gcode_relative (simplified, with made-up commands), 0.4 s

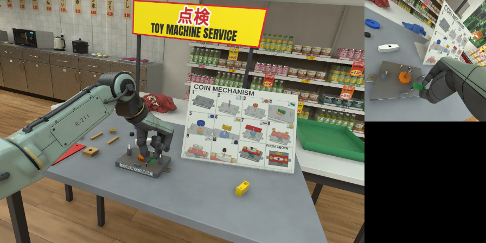R 542 -90 70, 0 -1 -100, 89 -46 0, 4, tips 19 40 149, 21 72 150, 8 55 76, -13 52 67. Base. Camera 13 -368 419, 88 32 -35, 38 -92 10

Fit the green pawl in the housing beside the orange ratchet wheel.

G91 G1 X5.8 Y19.3 Z-8.4 A0.2 B0.0 C9.5 S0.2
